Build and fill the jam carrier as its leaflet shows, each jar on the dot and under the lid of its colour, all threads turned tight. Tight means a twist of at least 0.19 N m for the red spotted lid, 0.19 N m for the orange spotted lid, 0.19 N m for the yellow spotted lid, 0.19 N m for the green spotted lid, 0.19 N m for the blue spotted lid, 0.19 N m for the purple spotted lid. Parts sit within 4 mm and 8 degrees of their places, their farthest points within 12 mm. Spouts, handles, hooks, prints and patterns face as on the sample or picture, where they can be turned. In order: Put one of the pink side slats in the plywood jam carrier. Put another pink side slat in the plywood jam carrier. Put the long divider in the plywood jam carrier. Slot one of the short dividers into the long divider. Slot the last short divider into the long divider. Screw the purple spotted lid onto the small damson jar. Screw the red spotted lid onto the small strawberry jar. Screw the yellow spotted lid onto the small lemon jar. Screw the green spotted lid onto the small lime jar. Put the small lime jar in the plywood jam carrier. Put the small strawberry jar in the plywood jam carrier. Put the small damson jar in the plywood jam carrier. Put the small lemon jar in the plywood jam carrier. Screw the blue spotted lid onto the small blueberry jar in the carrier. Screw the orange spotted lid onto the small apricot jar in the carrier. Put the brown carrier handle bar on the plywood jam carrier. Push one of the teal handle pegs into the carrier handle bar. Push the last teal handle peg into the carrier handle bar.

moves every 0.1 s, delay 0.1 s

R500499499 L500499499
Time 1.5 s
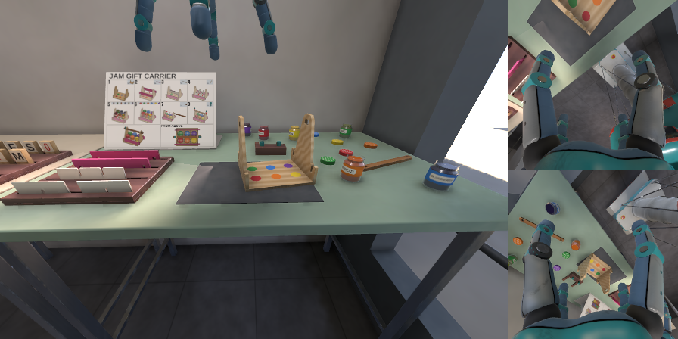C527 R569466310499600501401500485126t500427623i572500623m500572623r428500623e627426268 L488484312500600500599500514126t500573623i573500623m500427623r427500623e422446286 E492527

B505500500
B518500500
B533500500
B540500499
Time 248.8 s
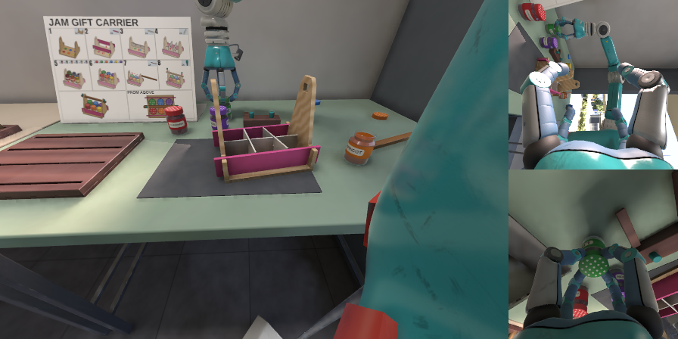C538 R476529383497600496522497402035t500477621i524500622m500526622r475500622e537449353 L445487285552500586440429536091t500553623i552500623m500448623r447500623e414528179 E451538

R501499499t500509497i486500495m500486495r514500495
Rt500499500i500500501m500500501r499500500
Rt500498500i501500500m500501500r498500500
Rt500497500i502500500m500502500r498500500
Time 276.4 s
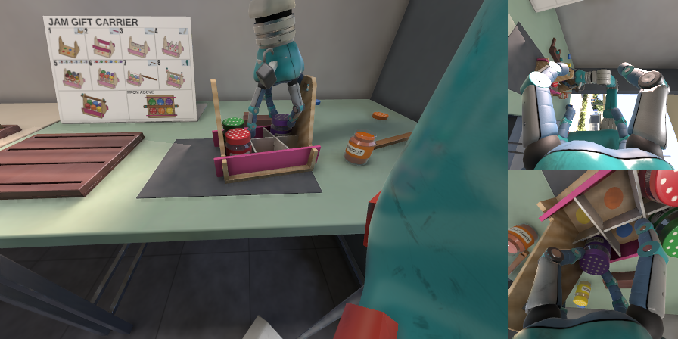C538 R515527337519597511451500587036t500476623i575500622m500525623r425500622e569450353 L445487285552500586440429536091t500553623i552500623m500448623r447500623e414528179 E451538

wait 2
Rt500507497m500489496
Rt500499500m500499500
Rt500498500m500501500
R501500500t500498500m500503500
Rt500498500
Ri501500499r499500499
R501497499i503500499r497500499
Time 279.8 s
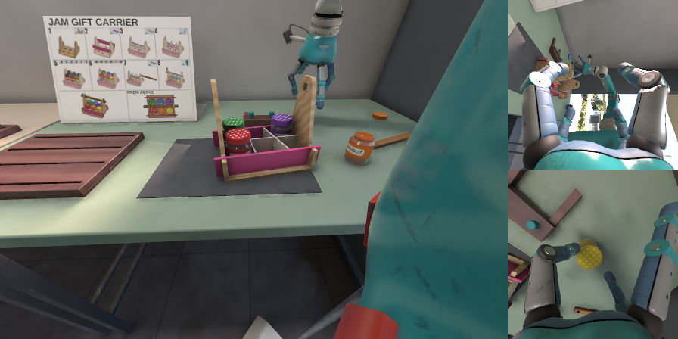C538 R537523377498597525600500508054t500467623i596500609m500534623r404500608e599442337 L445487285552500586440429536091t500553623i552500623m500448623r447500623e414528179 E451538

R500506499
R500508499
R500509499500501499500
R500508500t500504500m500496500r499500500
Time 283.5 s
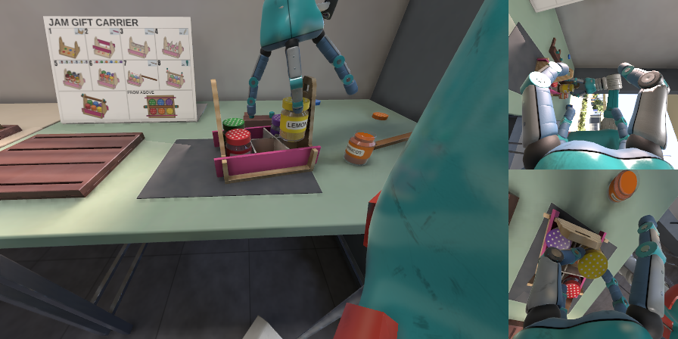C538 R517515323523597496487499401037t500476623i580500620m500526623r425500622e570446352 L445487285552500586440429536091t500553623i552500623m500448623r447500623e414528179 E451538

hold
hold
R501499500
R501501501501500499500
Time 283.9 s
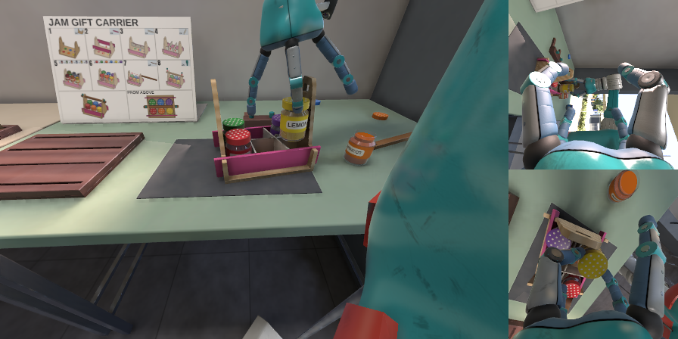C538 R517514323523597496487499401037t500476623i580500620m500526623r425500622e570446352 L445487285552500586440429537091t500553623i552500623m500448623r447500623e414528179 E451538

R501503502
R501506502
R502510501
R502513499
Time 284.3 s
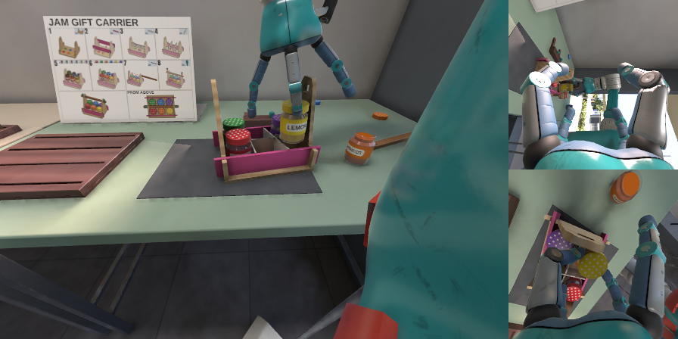C538 R518516324524597497487500401037t500476623i580500620m500526623r425500622e570447352 L445487285552500586440429537091t500553623i552500623m500448623r447500623e414528179 E451538

R501515499
R501518499
R500517500
R500515500
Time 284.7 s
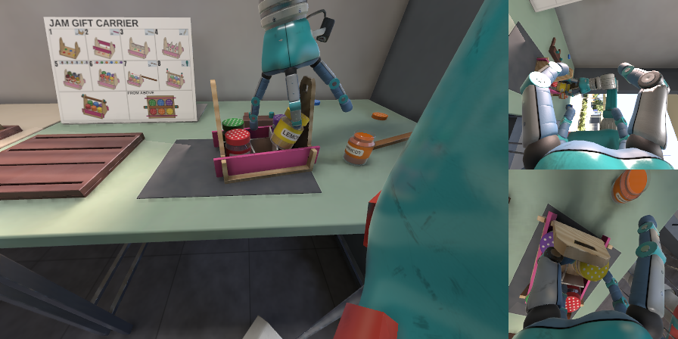C537 R518522324524597497487500401036t500475623i580500620m500524622r425500622e569450353 L445487285552500586440429536091t500553623i552500623m500448623r447500623e414529179 E451538

R500514501
R500514502
hold
hold
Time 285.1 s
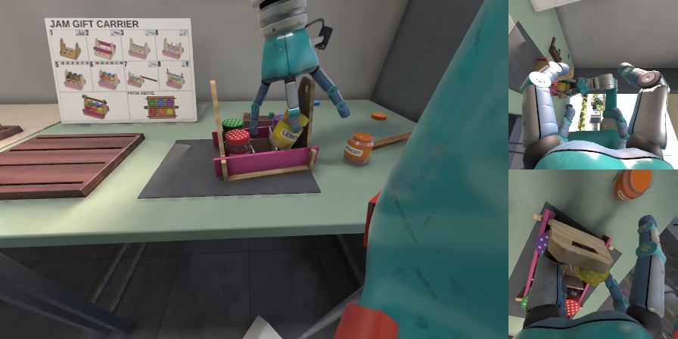C537 R518524324524597497487500401035t500475622i580500620m500523619r425500622e568451354 L445487285552500586440429536091t500553623i552500623m500448623r447500623e414529180 E451538

hold
R500511502
R500509501
R500506501
R500502500
R500498500
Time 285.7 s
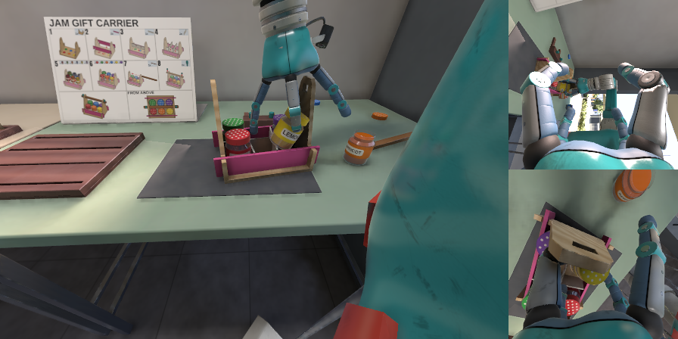C537 R518523323524597497487500401035t500475622i580500620m500523619r425500622e569451353 L445487285552500586440429536091t500553623i552500623m500448623r447500623e414529179 E451538

R500494500
R499491500
R499489499
R500489499
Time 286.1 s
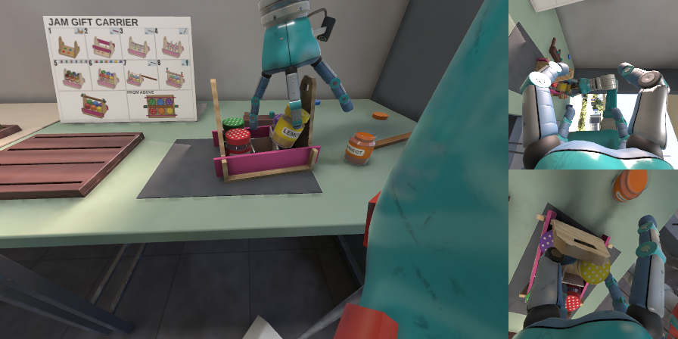C538 R518521323524597497487500401034t500476622i580500620m500524622r425500622e569450353 L445487285552500586440429537091t500553623i552500623m500448623r447500623e414528179 E451538

R500490500
R500491500
R500494500
R500496499t500512495i499500500m500480491
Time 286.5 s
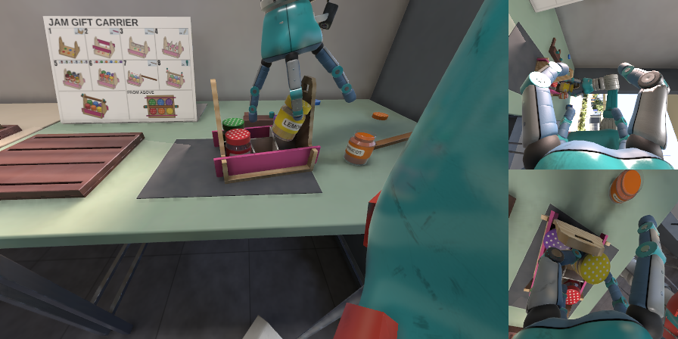C538 R518517323524597497487500401034t500476622i580500620m500524622r425500622e570448352 L445487285552500586440429536091t500553623i552500623m500448623r447500623e414528179 E451538

hold
Ri498500501
Ri497500501
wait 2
R501493500
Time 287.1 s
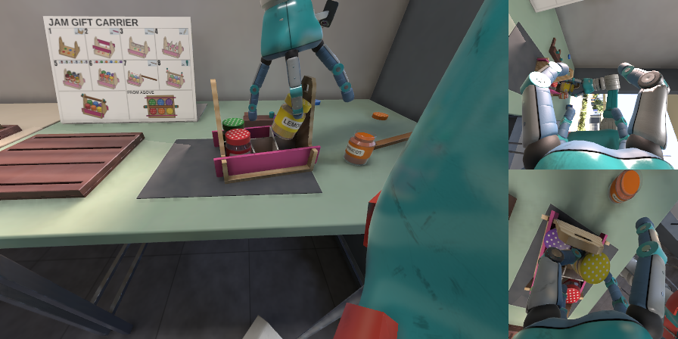C538 R518517323524597497487500401034t500476623i576500622m500524622r425500622e569448352 L445487285552500586440429536091t500553623i552500623m500448623r447500623e414528179 E451538

R500484500
R499472501
R498463505m500480490
R494463519
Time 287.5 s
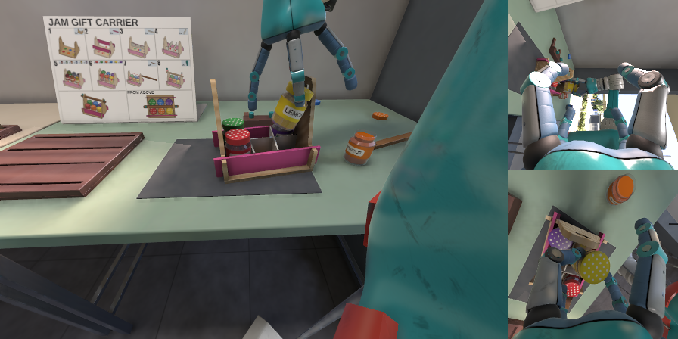C538 R518511323524597497487500401034t500476623i576500622m500524622r425500622e571446351 L445487285552500586440429536091t500553623i552500623m500448623r447500623e414528179 E451538

R490468533
R492481545e503494497
R499496552
R513510548
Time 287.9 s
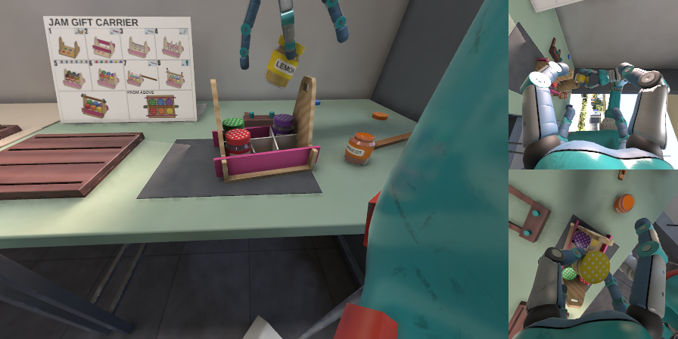C538 R514498339524597497487500401034t500476623i576500622m500523622r425500622e574441350 L445487285552500586440429537091t500553623i552500623m500448623r447500623e414528179 E451538

R527522538
R539529524501500500500
R546532511
R546534500
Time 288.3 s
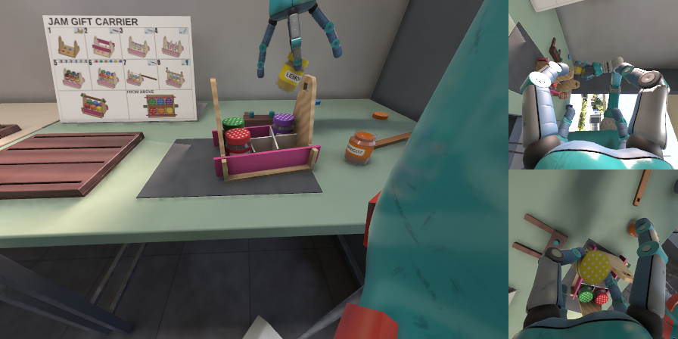C538 R524506353524597497487500401034t500476623i576500622m500523622r425500622e582443347 L445487285552500586440429537091t500553623i552500623m500448623r447500623e414528179 E451538

R542534494
R530532493
R519528494t500512495m500479489
R509521496
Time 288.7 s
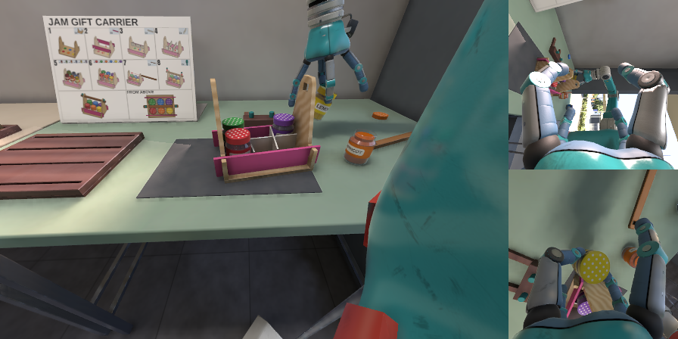C538 R542522353524597497487501401034t500476623i576500622m500523622r425500622e594443340 L445487285552500586440429536091t500553623i552500623m500448623r447500623e414528179 E451538

R503513498
R500507499
R500504499
R500503500
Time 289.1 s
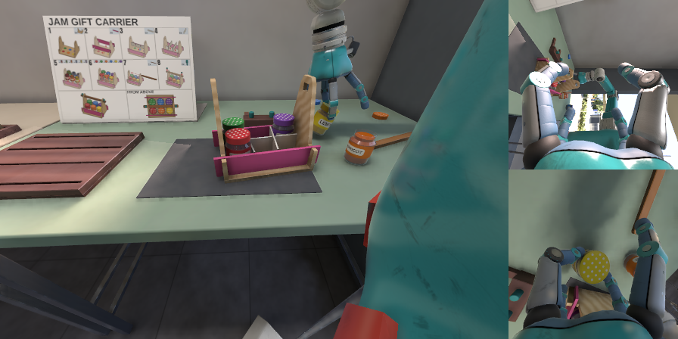C538 R544529352524597497487501401034t500475623i576500622m500523621r425500622e594445341 L445487285552500586440429537091t500553623i552500623m500448623r447500623e414528179 E451538

R498504500
R495503500
R494501500
R493501501
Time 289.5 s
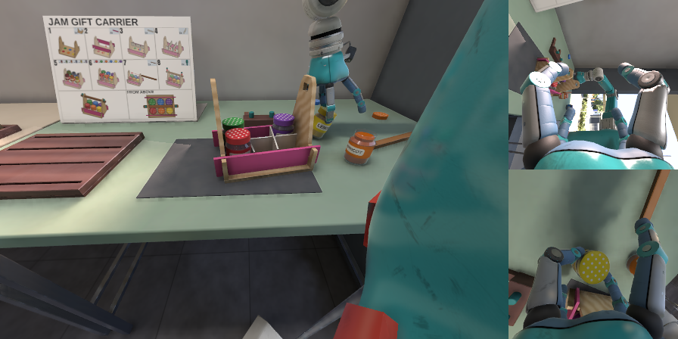C538 R542531352524597498487501401034t500475623i576500622m500523621r425500622e592446342 L445487285552500586440429536091t500553623i552500623m500448623r447500623e414528179 E451538

R493502501
R494502500
R496502500
R498501500
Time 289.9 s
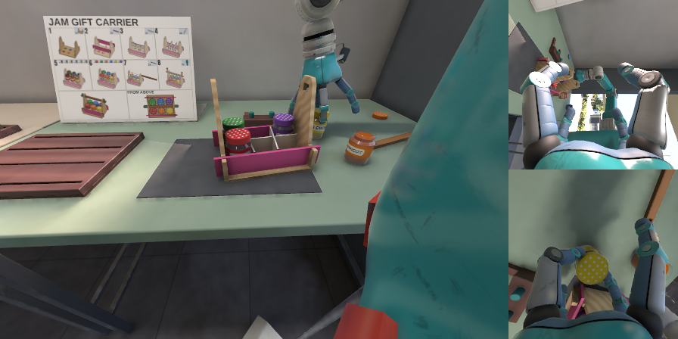C538 R540532353524597498487501401034t500475623i576500622m500523621r425500622e591447344 L445487285552500586440429536091t500553623i552500623m500448623r447500623e414528179 E451538

hold
hold
R501501500t500510497m500484493
Rt500503499m500494498
Rt500499500m500501500
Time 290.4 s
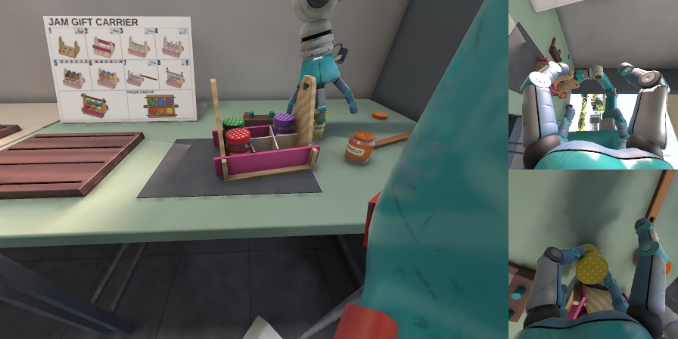C538 R539532353524597498487501401035t500475623i576500622m500523621r425500622e590448344 L445487285552500586440429536091t500553623i552500623m500448623r447500623e414528179 E451538

Rt500498500m500502500
Rt500496500m500503500
Rt500495500m500504500
Rt500492500i510500495m500509501r491500495
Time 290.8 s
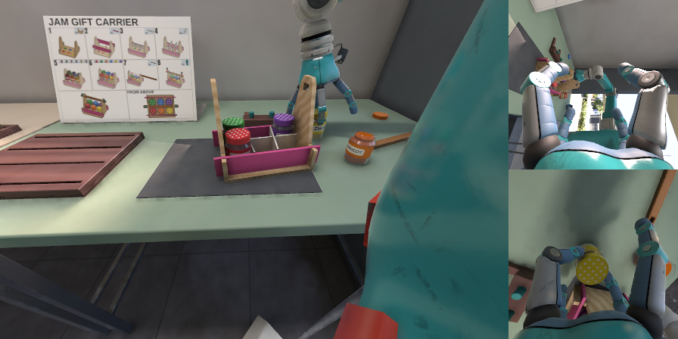C538 R539532353524597498487501401039t500473623i576500622m500525621r425500622e590448344 L445487285552500586440429536091t500553623i552500623m500448623r447500623e414528179 E451538

Ri512500494m500511502r486500492
R500499499i511500493m500507502
Rt500499500i510500493m500503501r488500492
R500498499i509500493r491500494
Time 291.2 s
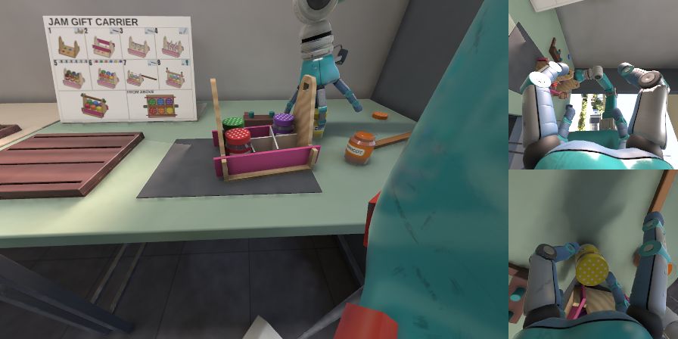C538 R539532353524597497487501401056t500465623i586500616m500535623r414500616e590448344 L445487285552500586440429536091t500553623i552500623m500448623r447500623e414528179 E451538

R501493500i507500494r493500495
R500487500i504500496
R499479500500501500500
R498474500500502500500i502500499
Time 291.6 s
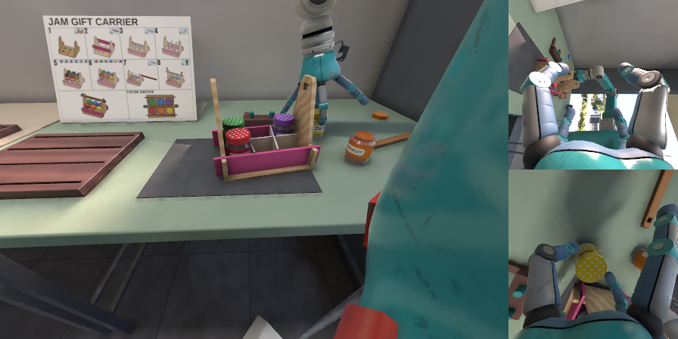C538 R539530353524597497487501401057t500465623i595500610m500535623r404500609e591447344 L445487285552500586440429536091t500553623i552500623m500448623r447500623e414528179 E451538

R498478500500502500500t500504500i501500500m500493499
R498486500500502500500t500501500m500498500
R499496500500502500500t500505499i498500502m500492498r501500501
R500503500t500499500i499500500m500502500r500500499
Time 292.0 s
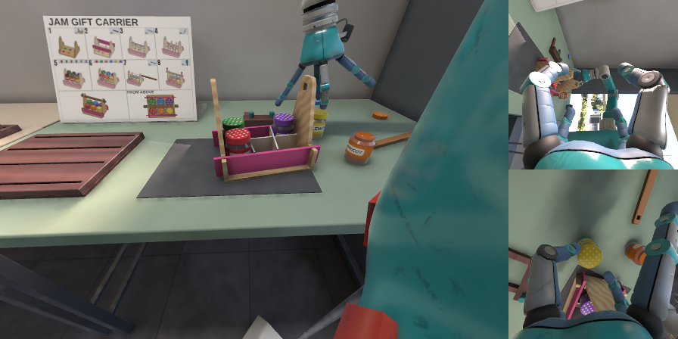C538 R538521353524597497484501401051t500467623i597500608m500532623r404500609e592445342 L445487285552500586440429536091t500553623i552500623m500448623r447500623e414528179 E451538

R500504500
Rt500498501i501500499m500504501
Ri502500498r498500498
Ri502500498r498500498
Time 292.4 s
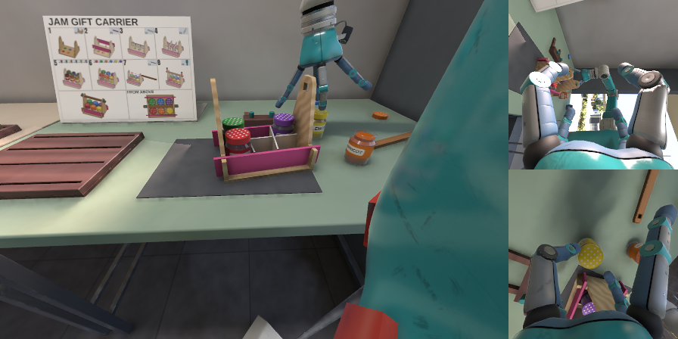C538 R538523353524597496483501401054t500466623i593500611m500533623r407500611e591445343 L445487285552500586440429536091t500553623i552500623m500448623r447500623e414528179 E451538

Ri503500497r498500498
hold
Rr498500498
R501501499r498500498
R501503499500499500500r496500496
R501505500
R501507500499498500500
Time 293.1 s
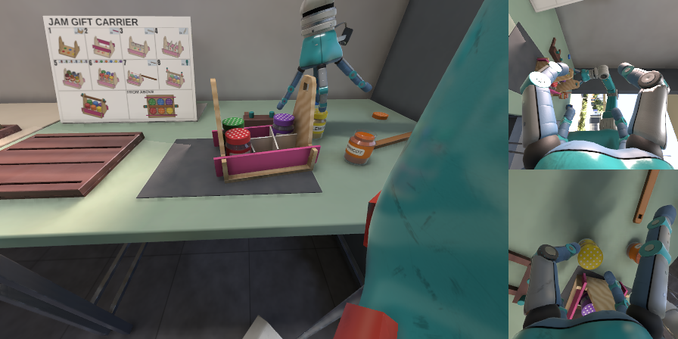C538 R538524353524597497483501401054t500466623i593500611m500533623r408500613e591445343 L445487285552500586440429536091t500553623i552500623m500448623r447500623e414528179 E451538

R501509500
R501509499500498500500t500504500i503500497m500496500
R501506499t500505500m500495500
R501503499500499501500t500505500
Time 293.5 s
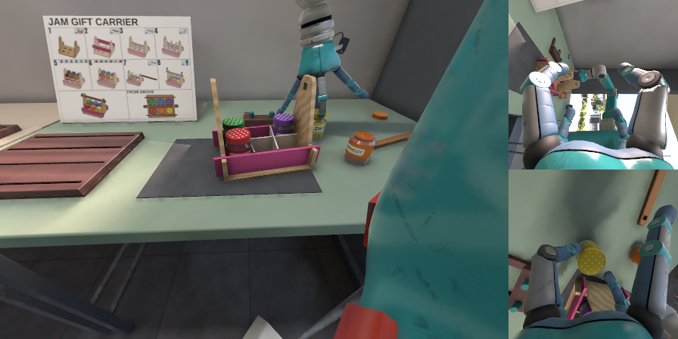C538 R538528353524597496486500401052t500467623i593500611m500533623r408500612e590447344 L445487285552500586440429537091t500553623i552500623m500448623r447500623e414528179 E451538

R501501500t500505500m500495500
Rt500505500m500495500
Rt500505500m500495500
Rt500503499m500496499
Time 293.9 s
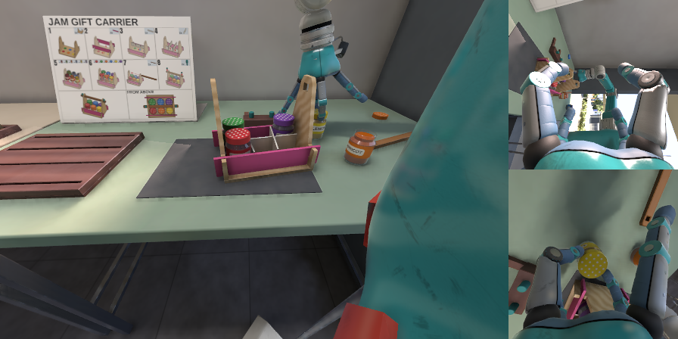C538 R538529353524597497487500401040t500474624i593500612m500527623r408500612e591447344 L445487285552500586440429536091t500553623i552500623m500448623r447500623e414528179 E451538

Rt500508496i502500499m500488495r498500498
Rt500513494i499500501m500480491r501500501
Rt500515493i496500503m500479490r503500503
R500497499i494500504m500479491r504500503
R500492500i495500504r504500503
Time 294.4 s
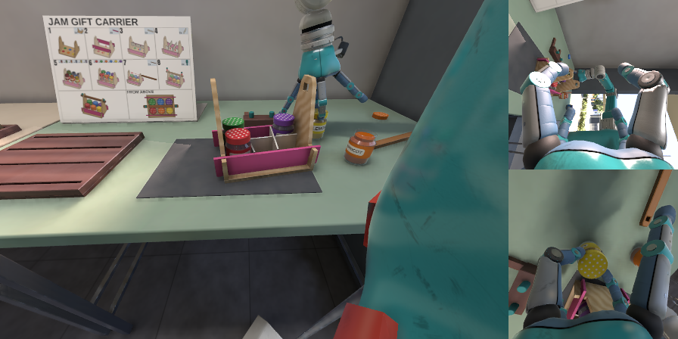C538 R539529353524597497487500401037t500475623i592500612m500526622r410500614e591447344 L445487285552500586440429537091t500553623i552500623m500448623r447500623e414528179 E451538

R499485500i494500504r504500503
R494475501i494500504
R487465502
R475459504e486493506
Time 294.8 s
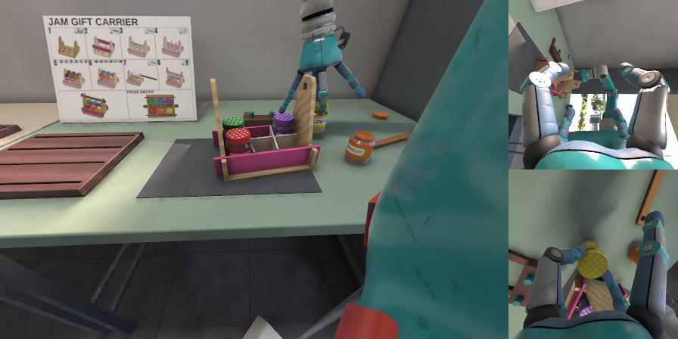C538 R537523353524597497487500401037t500476623i585500618m500526622r414500617e591445343 L445487285552500586440429536091t500553623i552500623m500448623r447500623e414528179 E451538

R464459503i497500502
R457461499
R456466491
R462472480i500500499
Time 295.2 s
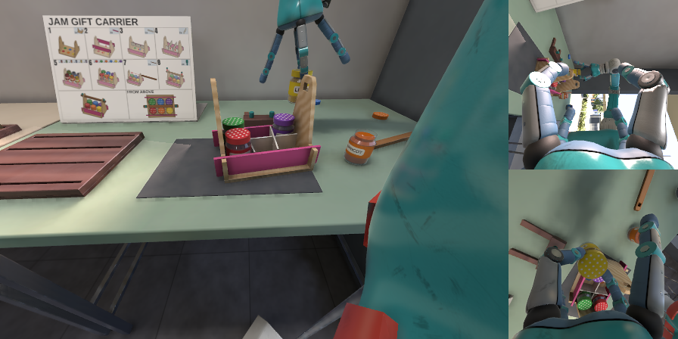C538 R523506354524597496487499401037t500476623i581500620m500525622r415500618e582443347 L445487285552500586440429536091t500553623i552500623m500448623r447500623e414528179 E451538

R472480469
R488491457i500500499
R502502451i496500502
R511515453
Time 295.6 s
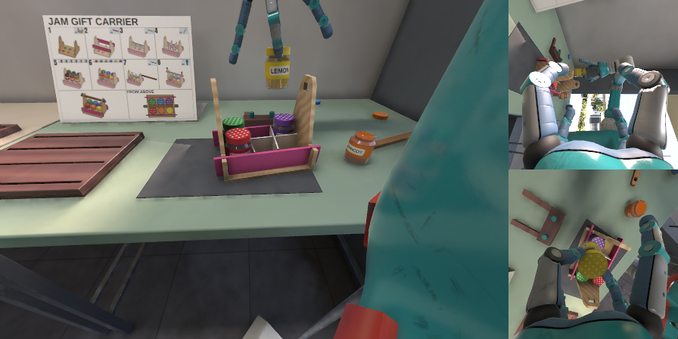C538 R511498341524597497487500401037t500476623i580500619m500525622r415500618e570442351 L445487285552500586440429536091t500553623i552500623m500448623r447500623e414528179 E451538

R515524461
R513528474e499506501
R508527486
R504520494
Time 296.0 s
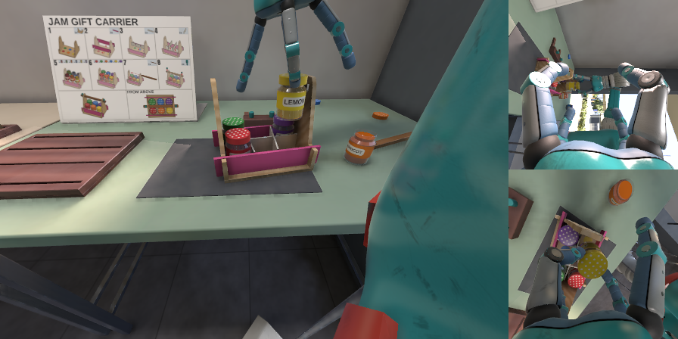C538 R516508324524597497487500401037t500476623i577500622m500525622r415500618e570444351 L445487285552500586440429537091t500553623i552500623m500448623r447500623e414528179 E451538

R502512498
R501505499
hold
R500498500
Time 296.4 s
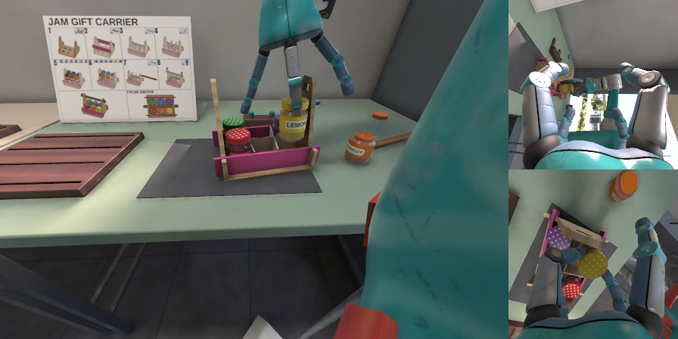C538 R517515323524597496487500401037t500476623i576500622m500525622r415500618e569447352 L445487285552500586440429537091t500553623i552500623m500448623r447500623e414528179 E451538

R500498500
hold
hold
hold
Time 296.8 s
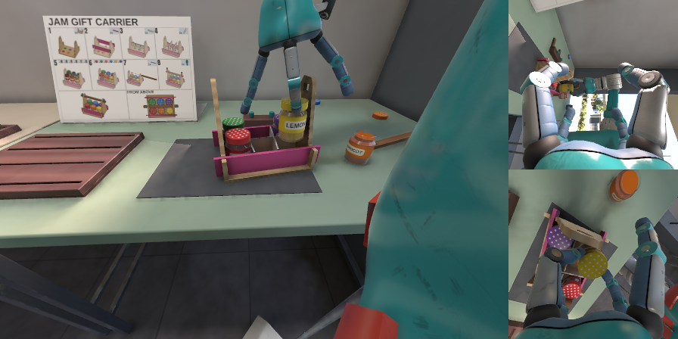C538 R517515323524597496487500401037t500476623i576500622m500525622r415500618e569447352 L445487285552500586440429537091t500553623i552500623m500448623r447500623e414528179 E451538

R501499500
R501500501501500499500
R502503502
R502506502
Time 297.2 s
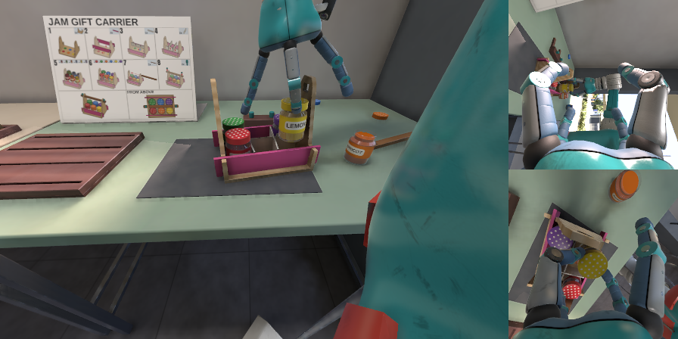C538 R517515323524597497487500401037t500476623i576500622m500525622r415500618e569447352 L445487285552500586440429536091t500553623i552500623m500448623r447500623e414528179 E451538

R502510501
R502513500
R502515499
R502515499
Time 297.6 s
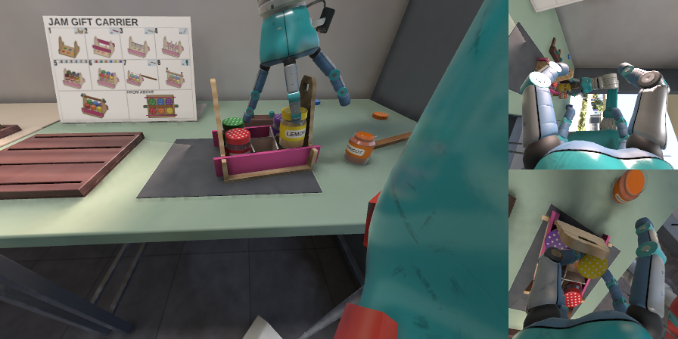C538 R518520324525597497487501401037t500476623i576500622m500525622r415500618e569449353 L445487285552500586440429537091t500553623i552500623m500448623r447500623e414528179 E451538

R501512499
R501509499
R501505499
R501503500
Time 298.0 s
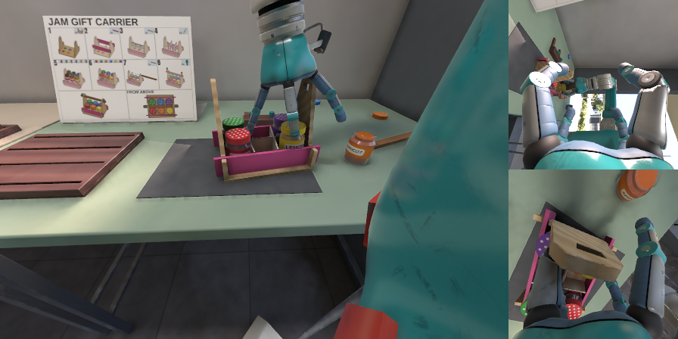C538 R518526324525597497487500401037t500476623i576500622m500525622r415500618e568452353 L445487285552500586440429537091t500553623i552500623m500448623r447500623e414528179 E451538

hold
hold
hold
Rt500507497m500489496
Rt500499500m500499500
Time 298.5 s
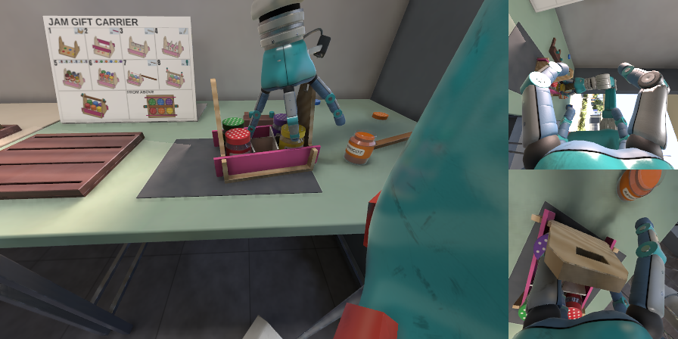C538 R518527324524597497487501401037t500476622i576500622m500526622r415500617e568453354 L445487285552500586440429536091t500553623i552500623m500448623r447500623e414528179 E451538

Rt500499500m500501500
Rt500498500m500502500
Rm500502500
hold
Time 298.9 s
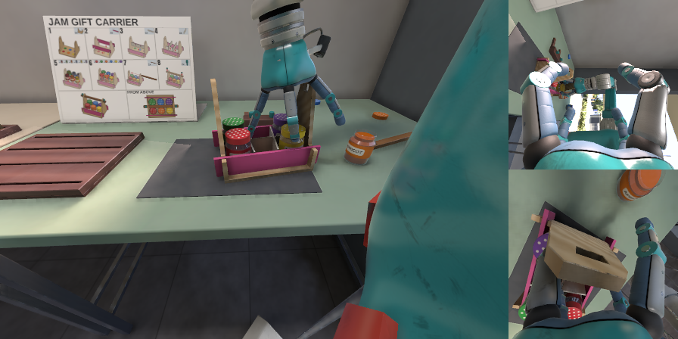C538 R518527324524597497487501401041t500473623i576500622m500528623r415500617e568453354 L445487285552500586440429536091t500553623i552500623m500448623r447500623e414528179 E451538

R500497499
R500493499t500499500
R501484500
R501475500
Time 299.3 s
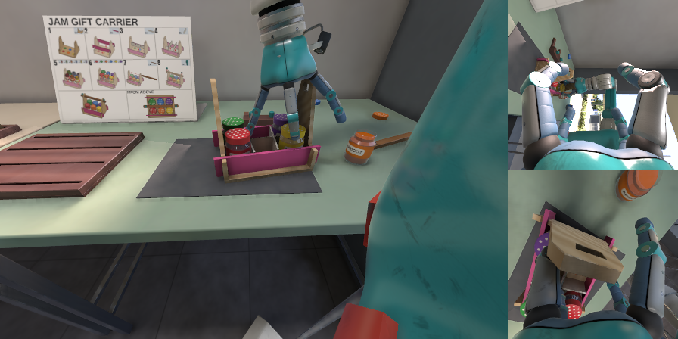C538 R518525324525597497487500401043t500472623i576500622m500529623r415500617e568452353 L445487285552500586440429537091t500553623i552500623m500448623r447500623e414528179 E451538

R500468500t500499500i508500496r495500497
R500465500i512500493r492500494
R500465500t500498500i514500491m500501500r493500495e504482494
R500466499i511500493r496500497
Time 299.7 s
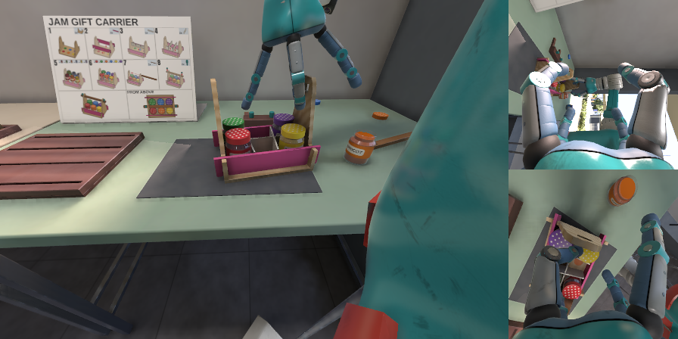C538 R518511324524597497487501401044t500472623i585500617m500529623r411500614e571447352 L445487285552500586440429536091t500553623i552500623m500448623r447500623e414528179 E451538

R500472499i509500493r496500497
R501481500500501500500r496500496
R501489500i503500497
Rr497500497
